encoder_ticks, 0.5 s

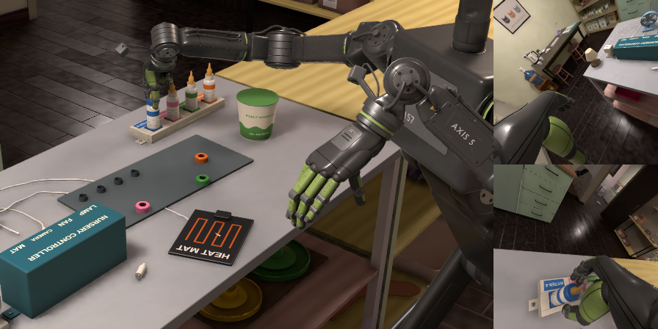R joints 43 65 -28 71 29 -100 87, 436 -658 963, 0 0 -100, -17 -98 0, 45, tips 15 15 125, 24 74 125, 7 74 126, -10 41 60, -22 40 54. L joints 91 58 -57 110 74 -98 46, 482 267 1186, 0 0 -100, -100 0 0, 96, tips 15 12 123, 21 -106 124, 4 -106 125, -13 -107 122, -28 -104 102. Torso joints 449. Base. Camera 1067 1164 1840, -39 -78 -48, -90 43 4
2540,2786,1728,2857,2380,907,3038,45,15,15,125,24,74,125,7,74,126,-10,41,60,-22,40,54,3089,2704,1402,3299,2886,933,2569,96,15,12,123,21,-106,124,4,-106,125,-13,-107,122,-28,-104,102,449,0,0,2048

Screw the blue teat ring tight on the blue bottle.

2239,3037,1796,2976,2750,1412,2578,39,15,20,125,23,74,125,7,74,126,-10,40,66,-21,40,59,3088,2703,1401,3296,2885,934,2567,96,15,12,123,21,-106,124,4,-106,125,-13,-107,122,-28,-104,102,449,0,0,2048
